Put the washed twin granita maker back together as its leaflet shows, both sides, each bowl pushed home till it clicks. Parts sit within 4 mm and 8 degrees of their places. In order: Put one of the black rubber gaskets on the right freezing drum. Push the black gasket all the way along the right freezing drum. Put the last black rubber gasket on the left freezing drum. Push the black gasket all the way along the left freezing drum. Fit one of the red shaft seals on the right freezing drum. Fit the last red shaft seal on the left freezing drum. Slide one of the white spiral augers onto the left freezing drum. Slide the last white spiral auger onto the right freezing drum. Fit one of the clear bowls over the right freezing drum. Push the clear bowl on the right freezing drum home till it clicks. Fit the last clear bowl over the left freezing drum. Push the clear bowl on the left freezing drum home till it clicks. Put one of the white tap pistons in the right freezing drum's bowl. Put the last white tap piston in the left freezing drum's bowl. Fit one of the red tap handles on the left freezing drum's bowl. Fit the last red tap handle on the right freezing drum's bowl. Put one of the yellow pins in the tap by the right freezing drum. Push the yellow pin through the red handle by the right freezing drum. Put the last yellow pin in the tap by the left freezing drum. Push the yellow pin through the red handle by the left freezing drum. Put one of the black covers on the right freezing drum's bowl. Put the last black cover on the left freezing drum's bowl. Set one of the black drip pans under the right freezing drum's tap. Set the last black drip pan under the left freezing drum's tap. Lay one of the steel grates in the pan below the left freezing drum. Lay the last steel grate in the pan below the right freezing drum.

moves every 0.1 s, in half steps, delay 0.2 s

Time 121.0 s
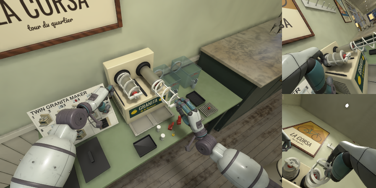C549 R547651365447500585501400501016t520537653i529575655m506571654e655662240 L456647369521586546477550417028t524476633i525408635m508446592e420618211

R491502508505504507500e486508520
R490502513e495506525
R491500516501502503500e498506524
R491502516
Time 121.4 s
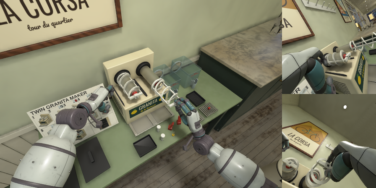C549 R547652366448496586504400498016t520537653i529575655m506571654e653664242 L456647369521586546477550416028t524476633i525408635m508446592e420618211

R487498523
R479496534
R473500544
R471500552
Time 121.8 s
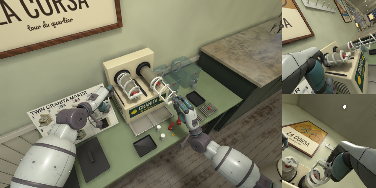C549 R545652369449495586505400498016t520537653i529575655m506571654e651665247 L456647369521586546477550417028t524476633i525408635m508446592e420618211

R470502554
R470500554
R468498553
R468498553
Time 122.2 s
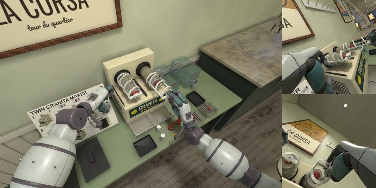C549 R538652380449495586506400498016t520537653i529575655m506571654e644668256 L456647369521586546477550417028t524476633i525408635m508446592e420618211

R473500549
R478500538
R485500526
R491500516
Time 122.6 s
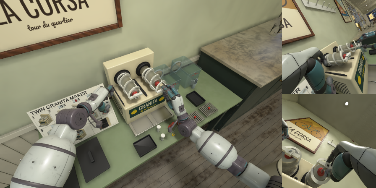C549 R532652390449495586506400498016t520537653i529575655m506571654e636670266 L456647369521586546477550417028t524476633i525408635m508446592e420618211

R494498510
R493498508
R494500510
R493500512
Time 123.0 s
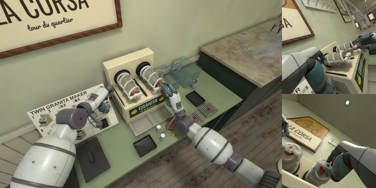C549 R529652396449495586505400498016t520537653i529575655m506571654e633671270 L456647369521586546477550417028t524476633i525408635m508446592e420618211

R492500514
R492500514
R494500510
hold
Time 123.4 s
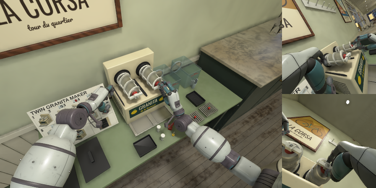C549 R527652399449496586505400498016t520537653i529575655m506571654e631671272 L456647369521586546477550417028t524476633i525408635m508446592e420618211

hold
hold
Rt503518495i500487495m500493497
Rt501506499i500495499m500498499
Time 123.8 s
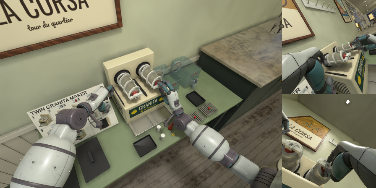C549 R527652400449495586505400498016t520537653i529575655m506571654e631671273 L456647369521586546477550417028t524476633i525408635m508446592e420618211

Rt500499500i500501500m500501500
hold
Ri500501500m500501500
Rt500499500i500501500m500501500
Rt500498500i500503500m500503500
Rt500494500i500508500m500509500
Rt501491500i500510500m500514500
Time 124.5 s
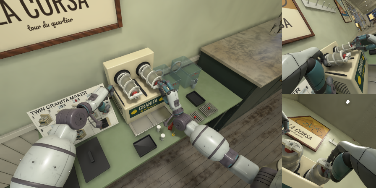C549 R527652400449495586505400498020t520534653i529577655m506573655e630671273 L456647369521586546477550417028t524476633i525408635m508446592e420618211

Rt501492500i500509500m500513500
Rt501496500
Rt501500500
Rt500502500
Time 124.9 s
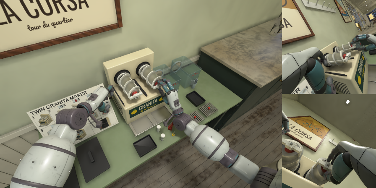C549 R527652400449495586506400498037t521527653i529586655m506584655e630671273 L456647369521586546477550417028t524476633i525408635m508446592e420618211

hold
hold
R513500477t500498500i500502500m500502500 L479500493500498504500
R525500455498500499500 L455500482499496506500
R537500443495496497500 L432498471500492509500
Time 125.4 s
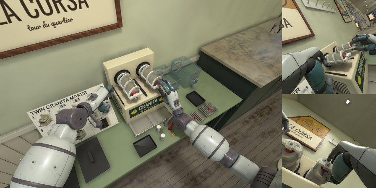C549 R527652400449495586506400498042t521527653i529589655m506589655e630671273 L456647369521586546477550416028t524476633i525408635m508446592e420618211

R542496446490494497500t500502501i500497500m500498500e567486455 L419496464499490513500
R541500472483490493500t500505501i500494500m500495500e571482471 L409496462498490515500
R534502501475484491500t500505500i500494500m500495500 L408498464497490514500
R527502517469482490500t500506500i500495500m500495500 L405500465498490512500
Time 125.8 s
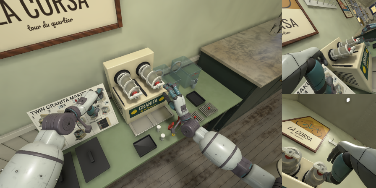C549 R534652389447500585504400502045t521525653i529590655m506591655e640669264 L442647363513588546478548415028t524476633i525408635m508446592e417613204

R524504523467482489500t500504499i500497499m500499499 L405502465498490512500
R524502523470484488500t501509498i500494498m500498499 L404498462498490515500
R523502524470484488500t500501500i500499500m500499500 L406496463498490515500
R524502527467488489500t500503499i500498500m500498500 L410498463498490515500
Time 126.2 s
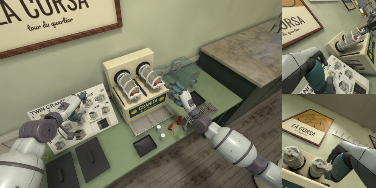C549 R540654392437524574493404526030t522533653i529582654m506585654e654665264 L419646354499589545480544413028t524476633i525408635m508446592e414606195

R524502527466490488500t500505499i500497500m500497500 L417500467498490512500
R521502528466492488500t500498500i500502500m500500501 L432500473499492511500
R521502528466496488500 L453500482498494508500
R521502528464500487500t499495501m500501500 L474500492
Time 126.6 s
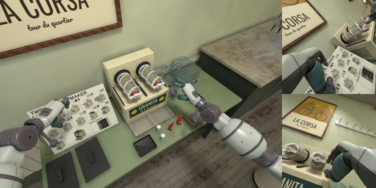C549 R545655397434546559481414547022t522538652i529579654m506582654e660663268 L400646347488589544482541411028t524476633i525408635m508446592e413599188

R521504528464504487500
R521504528466506488500 L500500500
R521504528466508488500 L500500500
R519504531466512488500
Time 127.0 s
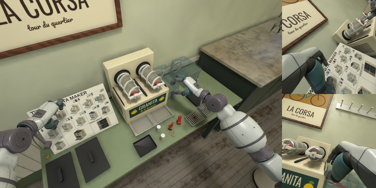C549 R549657402439566544474431567030t521533653i529583654m506583654e652666269 L395646345485589543482540410028t524476633i525408635m508446592e412598187

R515506534467514486500e444510542
R512506536467518486500e465502558
R511504541468520487500
R509506544471522486500e453500563
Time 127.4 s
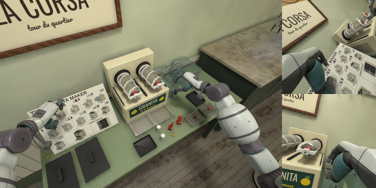C549 R553659408448580530475452584030t521533653i529583654m506583654e639669275 L395646345484589543482540410028t524476633i525408635m508446592e412598187

R506504547475524488500e470492573
R503504548477526487500e467490571
R502506549477528487500e445490565
R499504550479530488500e445486565
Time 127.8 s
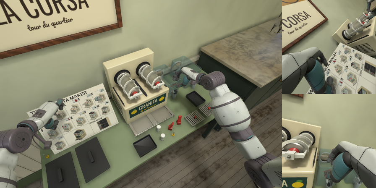C549 R555661416458588521485471594030t521533653i529583654m506583654e631669288 L395646345484589543482540410028t524476633i525408635m508446592e412598187

R498504549479530488500e469480575
R499506550481530489500e469478572
R501506551484532488500e450480561
R498504549485532489500e451476559
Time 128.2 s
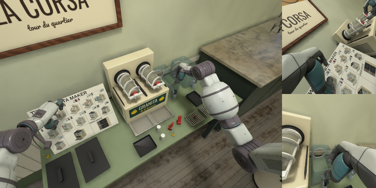C549 R556663427470595512507489599030t521533653i529583654m506583654e622666303 L395646345484589543482540410028t524476633i525408635m508446592e412598187

R497508546485534489500e463472562
R500506546488534489500e473470565
R501506547490534490500e463470557
R502506545490534490500e451470550
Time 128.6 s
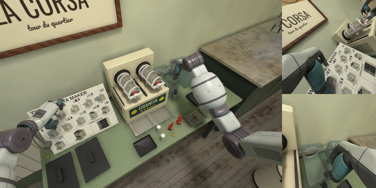C549 R556664438479597507531500595030t521533653i529583654m506583654e613661316 L395646345484589543482540410028t524476633i525408635m508446592e412598187

R498504545492536491500e449466549
R497506542494536490500e471462555
R500508541494534490500e478458556
R502506542494534490500e465458554
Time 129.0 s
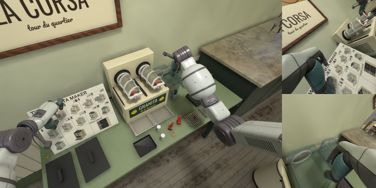C549 R556666447487599504555504584030t521533653i529583654m506583654e604654328 L395646345484589543482540410028t524476633i525408635m508446592e412598187

R499506543494536490500
R498508540494536490500
R499504538495532493500
R500502532497526494500
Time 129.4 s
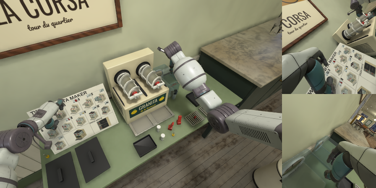C549 R557668456495600502575503566030t521533653i529583654m506583654e596645339 L395646345484589543482540410028t524476633i525408635m508446592e412598187

R500504521498518495500
R500502509499508497500
R501500503
hold
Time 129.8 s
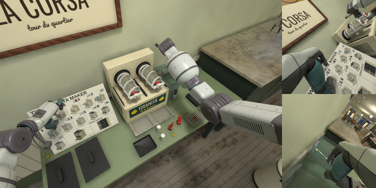C549 R557668462499600500585501553030t521533653i529583654m506583654e587636347 L395646345484589543482540410028t524476633i525408635m508446592e412598187

hold
R500518500
R500534500500502500500
R500538500
R499530502
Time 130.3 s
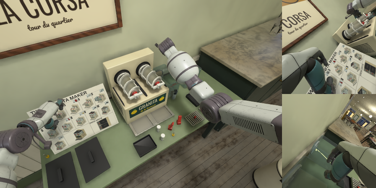C549 R557669462499600500585501552030t521533653i529583654m506583654e587635347 L395645345484589543482540410028t524476633i525408635m508446592e412598187

R500526500
R500522500
R500512500
hold
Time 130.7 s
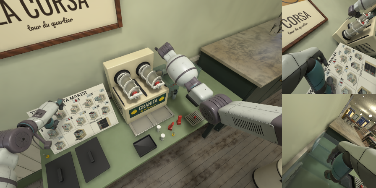C549 R557676462499600499586501551030t521533653i529583654m506583654e586636346 L395646345484589543482540410028t524476633i525408635m508446592e412598187

hold
Rt500503500i500498500m500497500
Rt500505500i500496500m500495500
hold
Rt500504500i500496500m500495500
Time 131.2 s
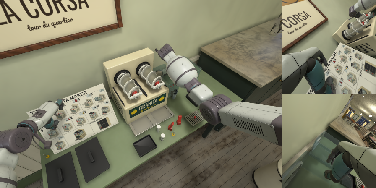C549 R557678462499600500586501551029t521533653i529582654m506583654e586636346 L395646345484589543482540410028t524476633i525408635m508446592e412598187

Rt500503500i500496500m500495500
Rt500503500i500496500m500495500
Rt500503500i501496500m500495500
Rt500503500i501496500m500495500
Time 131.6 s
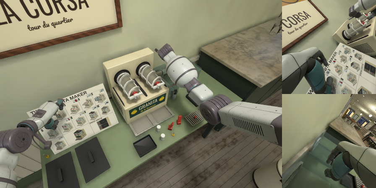C549 R557678462499600500586501551017t521539653i529577654m506576654e586636346 L395646345484589543482540410028t524476633i525408635m508446592e412598187

Rt500503500i500496500m500495500
Rt500504500i500496500m500495500
Ri500496500m500499500
Rt500504500i500496500m500501499
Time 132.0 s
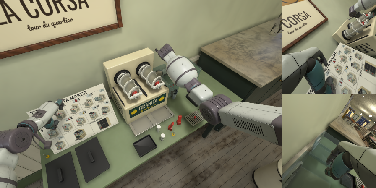C549 R557678462499600500586501551008t522543653i530572654m506570655e586636346 L395646345484589543482540410028t524476633i525408635m508446592e412598187

Rt500504500i500495500
Rt500504500i500501500
Rt500501499i500498499m500499500
Rt500507497i499493497m500497499
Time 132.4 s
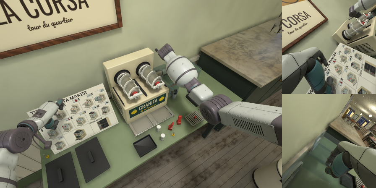C549 R557678462499600500586501551002t522547653i530569655m506570654e586636346 L395646345484589543482540410028t524476633i525408635m508446592e412598187

Rt501512495i499488496m500495498
Rt501514495i499488496
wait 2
R500496500
R504494500
R510494503
R515494506
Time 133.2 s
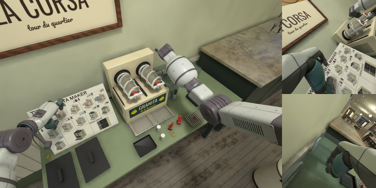C549 R557678462499600500586501551000t521548652i529568655m505569654e586636346 L395646345484589543482540410028t524476633i525408635m508446592e412598187

R520494509
R524498511
R517502510
R510504506t501511497i500492497
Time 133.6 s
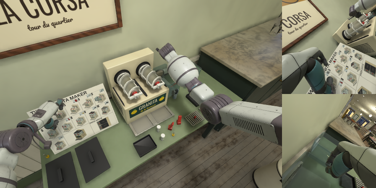C549 R560677463499600500586501551000t521548652i529567655m505568654e588636346 L395646345484589543482540410028t524476633i525408635m508446592e412598187

Rt500504499i500497499m500499500
Rt500500499i500501500m500501500
Rt500499500
Ri500501500m500501500
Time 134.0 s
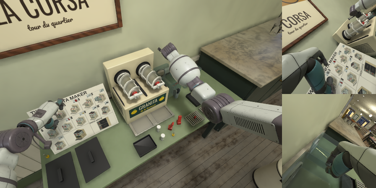C549 R563678465499600500586501551000t521548653i529568655m505569654e589636347 L395646345484589543482540410028t524476633i525408635m508446592e412598187

Rt500499500i500501500m500501500
Rt500497500i500503500m500503500
Rt500492500i500508500m500507500
Rt500489500i500511500m500510500
Rt500490501i500511500m500510501
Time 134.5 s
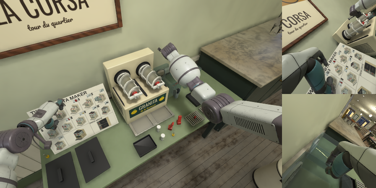C549 R563678465499600500586501551005t521545653i529570655m505571654e589636347 L395646345484589543482540410028t524476633i525408635m508446592e412598187

Rm500508501
R502500501m501507501
Rt500499500
Rm501505501
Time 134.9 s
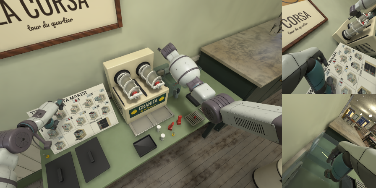C549 R562678465499600500586501551027t521534653i529583655m505580654e589636347 L395646345484589543482540410028t524476633i525408635m508446592e412598187

Rm500504501
hold
hold
R503484499
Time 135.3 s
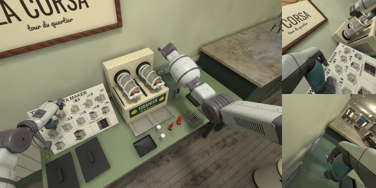C549 R563678465499600500586501551030t521533653i529583655m506584654e589636347 L395646345484589543482540410028t524476633i525408635m508446592e412598187

R505464496
R504440493m499500500
R504430489m500498500
R506428490m500497500e510492510
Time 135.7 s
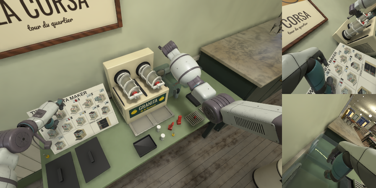C549 R563673464499600500586501551032t521533653i529583655m506586655e590636347 L395646345484589543482540410028t524476633i525408635m508446592e412598187

R505434491
R504446493
R503462495
R501480498
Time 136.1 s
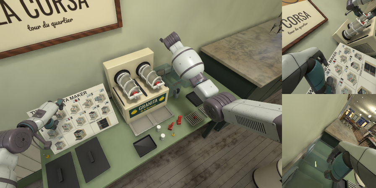C549 R564658462499600500586501551030t521533653i529583655m506583655e591635349 L395646345484589543482540410028t524476633i525408635m508446592e412598187

R500494500
hold
hold
hold
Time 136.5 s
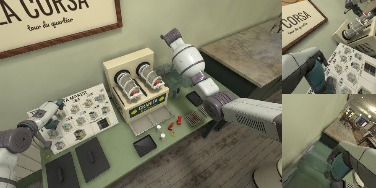C549 R565654462499600500586501551030t521533653i529583655m506583655e591634350 L395646345484589543482540410028t524476633i525408635m508446592e412598187

hold
B500496500
B500489500
B500481499
B500474499
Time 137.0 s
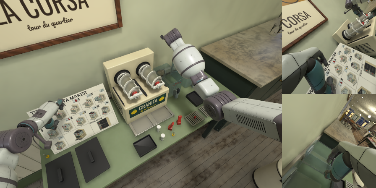C549 R565654462499600500586501551030t521533653i529583655m506583655e592634350 L395646345485589543482540410028t524476633i525408635m508446592e413598187

B500470499
B500468499
B500468499
B500471499
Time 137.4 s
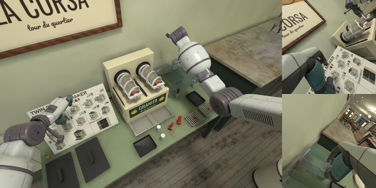C549 R576654468499600500586501551030t521533653i529583655m506583655e600634355 L406646352485589543482540410028t524476633i525408635m508446592e421598192

B499475499
B499481499
B500488500
hold
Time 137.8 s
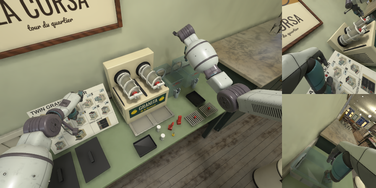C549 R587655474499600499586501551030t521533653i529583655m506583655e612634361 L417646358485589543482540410028t524476633i525408635m508446592e432598199

hold
hold
hold
hold
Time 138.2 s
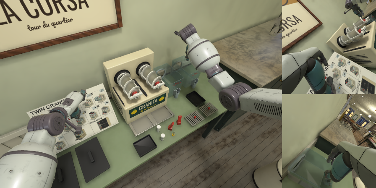C549 R588654475499600499586501551030t521533653i529583655m506583655e615634363 L418646359485589543482540410028t524476633i525408635m508446592e435598201

hold
hold
hold
hold
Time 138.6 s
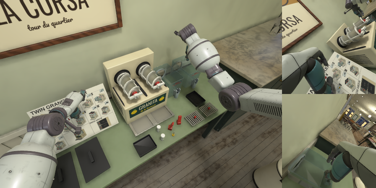C549 R589654475499600500586501551030t521533653i529583655m506583655e614634362 L419645359485589543482540410028t524476633i525408635m508446592e435598201

hold
hold
R499500502500498500500
R495498502497494501500
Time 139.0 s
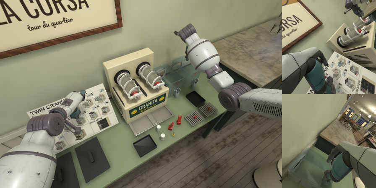C549 R588654475499600500586501551030t521533653i529583655m506583655e614634362 L418646359485589543482540410028t524476633i525408635m508446592e435598201

R487496502495486502500
R480494503493480501500e510492510
R476494502492474502500e515490513
R473492503489468503500e517488514
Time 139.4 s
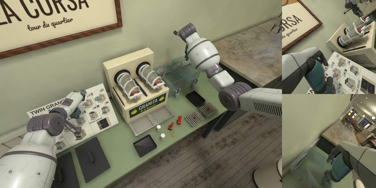C549 R587654475499600497582503557030t521533653i529583655m506583655e615634363 L418646359485589543482540410028t524476633i525408635m508446592e435598201

R469488503487462502500e518484517
R463486500485456503500e519482520
R460486498485450503500e523482520
R459486495485446503500e527480522
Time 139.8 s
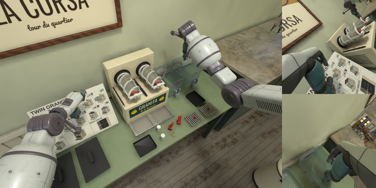C549 R580652475501599488565509575030t521533653i529583655m506583655e618631366 L419646359485589543482540410028t524476633i525408635m508446592e435598201

R458486493483440502500e527478522
R458484488483436502500e530474524
R460486485483432502500e533474523
R462486481483430502500e536472522
